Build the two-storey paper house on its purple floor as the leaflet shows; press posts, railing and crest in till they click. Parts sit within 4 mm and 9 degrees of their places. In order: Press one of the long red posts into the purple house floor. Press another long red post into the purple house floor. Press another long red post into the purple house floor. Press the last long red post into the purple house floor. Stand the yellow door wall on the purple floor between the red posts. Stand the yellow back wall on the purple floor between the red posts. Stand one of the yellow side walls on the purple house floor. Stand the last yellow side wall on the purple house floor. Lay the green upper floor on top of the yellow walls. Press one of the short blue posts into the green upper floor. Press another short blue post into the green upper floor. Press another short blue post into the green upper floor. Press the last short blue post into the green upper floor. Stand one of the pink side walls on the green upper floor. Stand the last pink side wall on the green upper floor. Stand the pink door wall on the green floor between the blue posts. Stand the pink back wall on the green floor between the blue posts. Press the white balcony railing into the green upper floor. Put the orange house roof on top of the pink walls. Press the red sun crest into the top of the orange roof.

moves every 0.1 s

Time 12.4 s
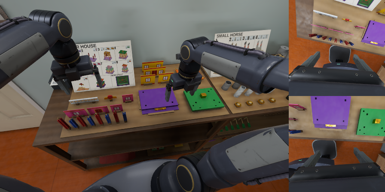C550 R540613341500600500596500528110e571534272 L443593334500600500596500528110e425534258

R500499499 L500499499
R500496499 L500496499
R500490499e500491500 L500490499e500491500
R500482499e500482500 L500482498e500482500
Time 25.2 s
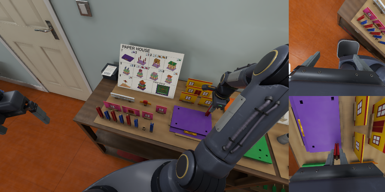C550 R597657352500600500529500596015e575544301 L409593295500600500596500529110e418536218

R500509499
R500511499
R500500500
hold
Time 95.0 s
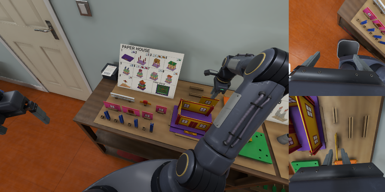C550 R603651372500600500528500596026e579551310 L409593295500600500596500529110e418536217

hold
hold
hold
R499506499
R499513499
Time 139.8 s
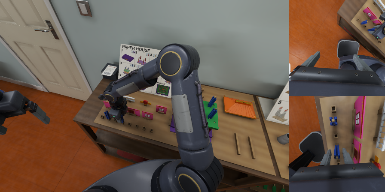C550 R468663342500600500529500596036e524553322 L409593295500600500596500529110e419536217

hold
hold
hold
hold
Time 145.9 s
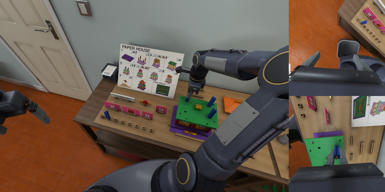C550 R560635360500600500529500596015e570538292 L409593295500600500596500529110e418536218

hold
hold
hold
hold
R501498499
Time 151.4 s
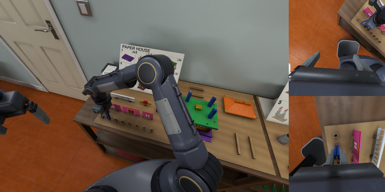C550 R447661348500600500529500596015e509561324 L409593295500600500596500529110e419536217

R502462500
R513459499
R529463498
R544471497
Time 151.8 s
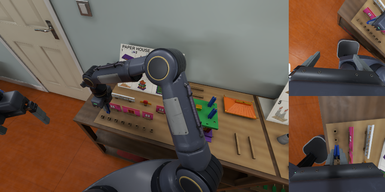C550 R452646348500600500529500596015e518553320 L409593295500600500596500529110e419536217

R550477497
R552481497e545480489
R553484496
R554485496
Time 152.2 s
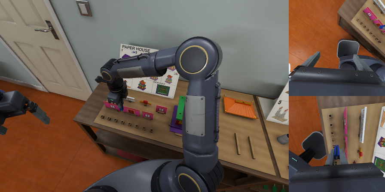C550 R473638347500600500529500596015e536544315 L409593295500600500596500529110e419536217

R553486496
R553487496
R553488496
R554488496
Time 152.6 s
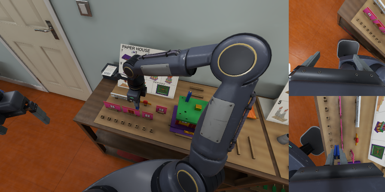C550 R495632345500600500529500596015e552538305 L409593295500600500596500529110e419536218

R554489496
R553490497
R553491497
R554491496
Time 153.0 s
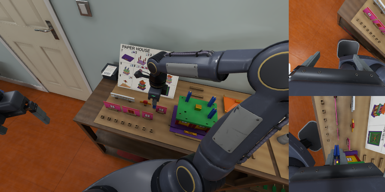C550 R516628344499600500529500596015e564535292 L409593295500600500596500529110e418536218

R555492495
R555494496
R553496496
R551497496
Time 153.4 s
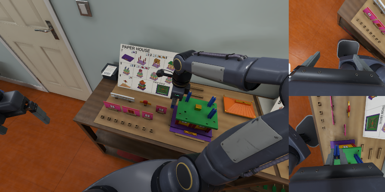C550 R539626343499600500529500596015e569534279 L409593295500600500596500529110e418536218

R546500496
R535504497
R523507498
R512506499
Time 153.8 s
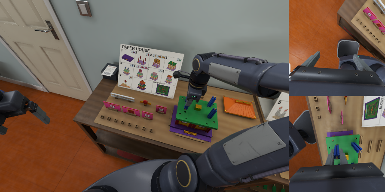C550 R553627342500600500529500596015e570534274 L409593295500600500596500529110e418536218

R505503500
hold
hold
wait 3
R499500499
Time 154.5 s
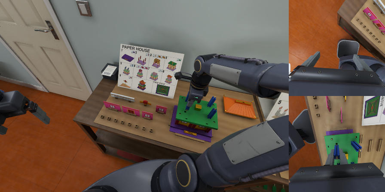C550 R555628342500600500529500596015e570534274 L409593295500600500596500529110e418536218

hold
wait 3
R499501499
R499503499
R499505499
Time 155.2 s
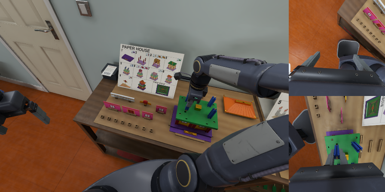C550 R555629342500600500529500596015e570534274 L409593295500600500596500529110e418536218

R500505499
R500505500
R500505499
R500506499
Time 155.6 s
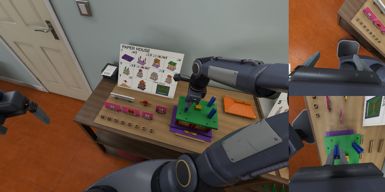C550 R555631342500600500529500596015e570534276 L409593295500600500596500529110e418536218

R500506499
R500505499
R500505499
R500506499
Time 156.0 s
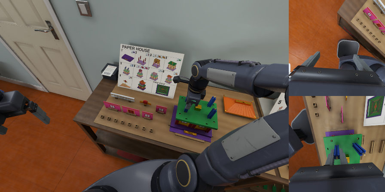C550 R555634342500600500529500596015e570534277 L409593295500600500596500529110e418536218

R500506499
R500505499
R500505499
R500507499
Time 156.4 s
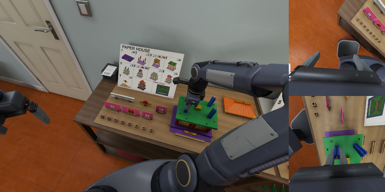C550 R555635342500600500529500596015e570534278 L409593295500600500596500529110e418536218

R500509499
R500511499
R500500500
hold
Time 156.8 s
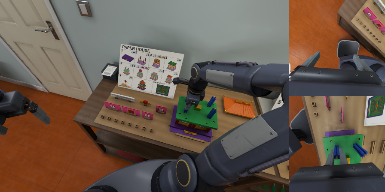C550 R555635342500600500529500596015e570534278 L409593295500600500596500529110e418536218

hold
R500500499
hold
hold
R500500499500500500513
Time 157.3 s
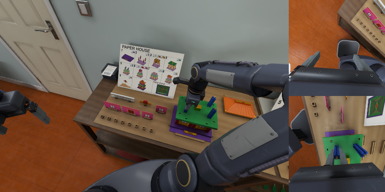C550 R555635342500600500529500596015e570534278 L409593295500600500596500529110e418536218

hold
hold
hold
hold
hold
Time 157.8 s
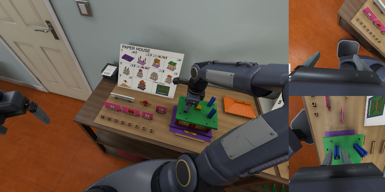C550 R555636342500600500529500596028e570534278 L409593295500600500596500529110e418536218

R500496499
R500489499
R500478499
R500466500
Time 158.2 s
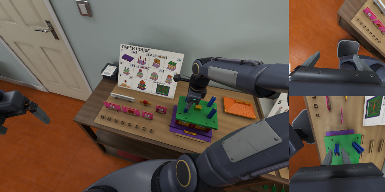C550 R555629342500600500529500596028e570534275 L409593295500600500596500529110e418536218

R494465503
R481478512
R469498520
R464516523
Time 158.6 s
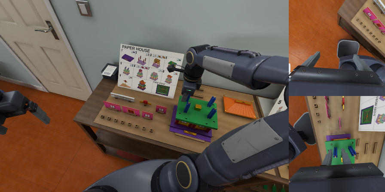C550 R546623348500600500529500596028e570534278 L409593295500600500596500529110e418536218

R464527523
R468533520
R471537518
R474540517501499501500
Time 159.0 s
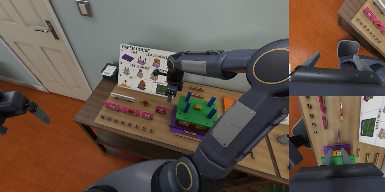C550 R533638356500600500529500596028e565537296 L409593295500600500596500529110e418536218

R478542514
R484540509
R491534505
R497524501
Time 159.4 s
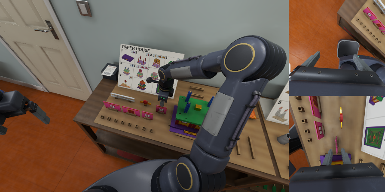C550 R527652360500600500528500596028e560543310 L409593295500600500596500529110e419536217

R500516500500500500500
hold
hold
R500499499
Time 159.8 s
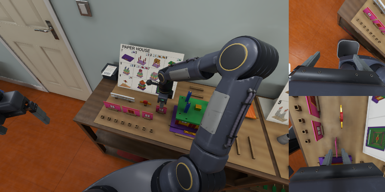C550 R527656360500600500528500596028e559544312 L409593295500600500596500529110e418536217

hold
R500502499500500500497
R501508499
R501514499
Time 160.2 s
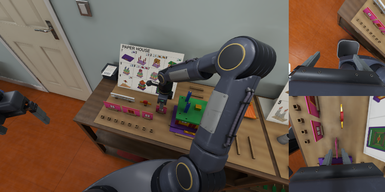C550 R527659360500600500528500596028e559545313 L409593295500600500596500529110e418536218

R501520499
R501521499
R501518499
R501511499
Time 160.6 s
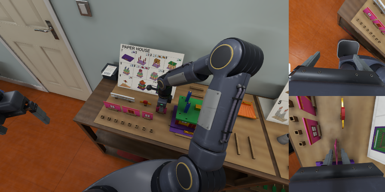C550 R527667360500600500528500596025e557548318 L409593295500600500596500529110e418536217

R500505499
hold
hold
hold
R500499499500500500475
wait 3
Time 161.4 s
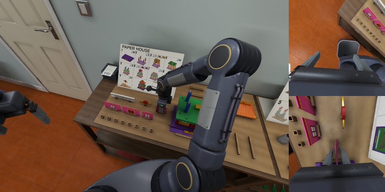C550 R527667360500600499528501596025e557549319 L409593295500600500596500529110e418536217

hold
hold
hold
hold
R501496499
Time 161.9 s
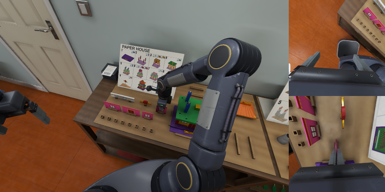C550 R527667360500600500528500596002e557549319 L409593295500600500596500529110e418536217

R501487499
R500475499
R500462499
R502452499501502500500
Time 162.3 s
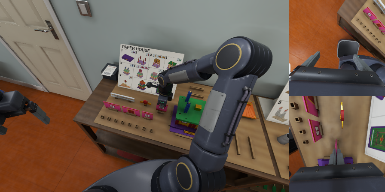C550 R527658360500600500528500596002e559545313 L409593295500600500596500529110e418536217

R506446498500504500500
R511444496500508500500
R517444494500513500500
R522447493500516500500
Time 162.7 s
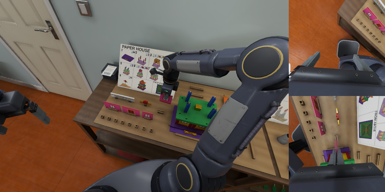C550 R531635359500600501539499592002e564538298 L409593295500600500596500529110e418536218

R525453492499518500500
R526458492499520500500
R527463491499520500500
R526467491500520500500
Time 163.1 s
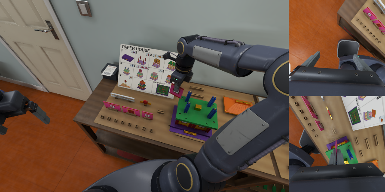C550 R542617356499600500563500578002e567535285 L409593295500600500596500529110e418536218

R526471491500520499500
R527473491500521499500
R527476492500520500500
R527479492500520500500
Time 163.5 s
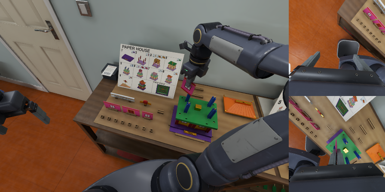C550 R553606352500600500582500557002e570534277 L409593295500600500596500529110e418536218

R527481491500520500500
R527483491500520500500
R527485491500520500500
R526488491499520500500
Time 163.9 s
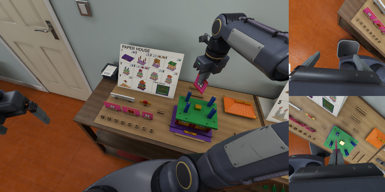C550 R562599350500600501594500534002e571534271 L409593295500600500596500529110e418536218

R527491491499521500500
R526494491500520499500
R527498491500520499500
R526503491500520500500
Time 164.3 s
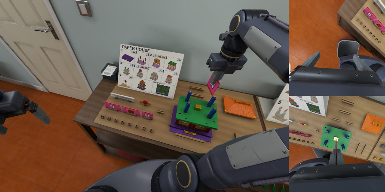C550 R575596346500600500600500502002e571533268 L409593295500600500596500529110e418536218

R527511492500520500500
R525519492500518500500
R520529493500515499500
R513533495500510499500
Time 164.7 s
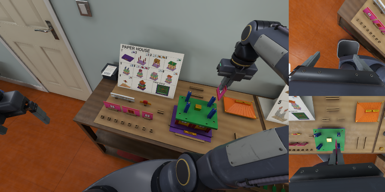C550 R585604343500600500597500476002e570533267 L409593295500600500596500529110e418536218

R507528497500505500500
R502517498
R500508499
hold
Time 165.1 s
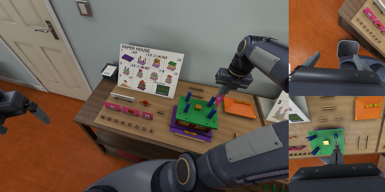C550 R586613342500600500596500471002e570533269 L409593295500600500596500529110e418536218

hold
hold
R499501499
R499504499
R499507499
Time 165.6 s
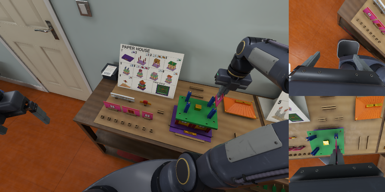C550 R586614342500600500596500472002e570533269 L409593295500600500596500529110e418536218

R500509499
R500510499
R500510499501501500500
R500513499
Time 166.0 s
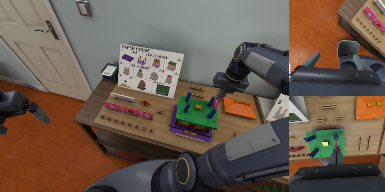C550 R586618342500600500596500471002e570533270 L409593295500600500596500529110e418536218

R500517499
R500526499
R500532499
R500528500
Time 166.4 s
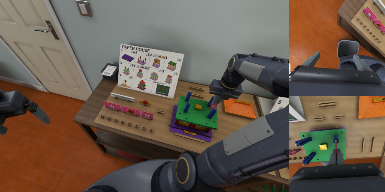C550 R586630342500600500596500471002e570534274 L409593295500600500596500529110e418536218

R500521500
R500513499
R500507499
R500502499
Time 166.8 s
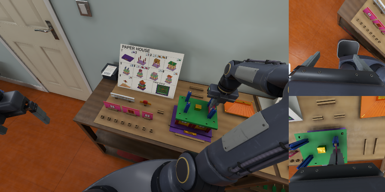C550 R586635342500600500596500471002e570534278 L409593295500600500596500529110e418536218

hold
hold
R500500499500500500524
hold
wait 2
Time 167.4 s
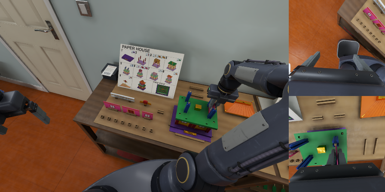C550 R586635342500600500596500471018e570534278 L409593295500600500596500529110e418536218

hold
R500499499
R500494499
R500486499
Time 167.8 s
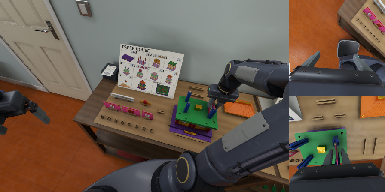C550 R586635342500600500596500471026e570534277 L409593295500600500596500529110e418536218

R500474500
R499462500
R493457500500496500500
R483459501500490500500
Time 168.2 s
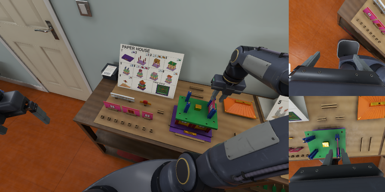C550 R584619342500600501597500474026e570533271 L409593295500600500596500529110e418536218

R474470501500485500500
R469483502500482500500
R466494502499481500500
R466501503499481500500
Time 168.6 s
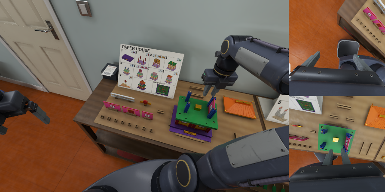C550 R573612343500600500600500496026e570533268 L409593295500600500596500529110e418536218

R466505503500481500500
R466507503500481500500
R467508502500481500500
R467510502500481501500
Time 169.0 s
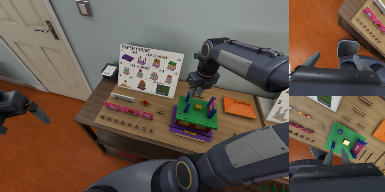C550 R559615345501600500597499524026e571534271 L409593295500600500596500529110e418536218

R466512502500481501500
R466513502500482501500
R466514502500481500500
R466515503501481500500
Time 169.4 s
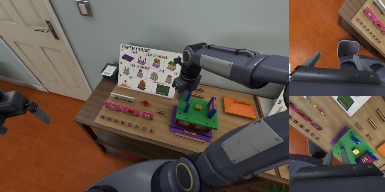C550 R543622346500600500585500552026e569534278 L409593295500600500596500529110e418536218

R467517503501481500500
R466518502500481501500
R466519502500481501500
R466520502500481500500
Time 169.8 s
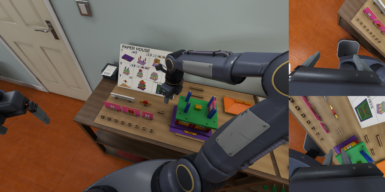C550 R529629348500600500568500574026e566535287 L409593295500600500596500529110e418536218

R467522502500481500500
R466524502500481500500
R467526502500482501500
R466529503500481501500
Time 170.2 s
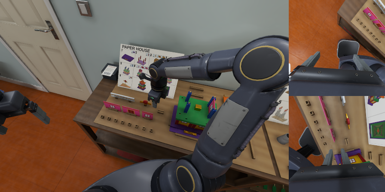C550 R515640349500600499545501589026e560538300 L409593295500600500596500529110e419536218

R471531503501483500500
R475534501501486500500
R483531500501491501500
R493523500500496501500
